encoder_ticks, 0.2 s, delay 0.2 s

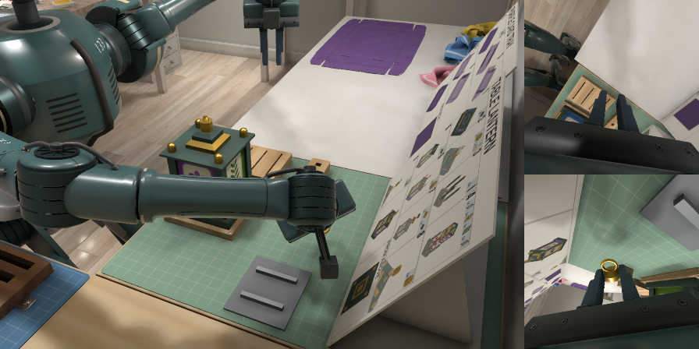R joints 95 15 -107 46 -31 73 63, 592 -22 61, -15 68 -72, -73 -56 -38, 25. L joints 124 62 -97 110 114 -106 -14, 382 282 203, 0 0 -100, 91 42 0, 18. Torso joints 254. Base. Camera 761 -589 563, -35 74 -57, 91 41 -3
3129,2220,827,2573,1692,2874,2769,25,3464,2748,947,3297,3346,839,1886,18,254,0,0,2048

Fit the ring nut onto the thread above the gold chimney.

3098,2337,919,2763,1580,2750,2351,15,3463,2749,946,3299,3345,840,1887,18,256,0,0,2048
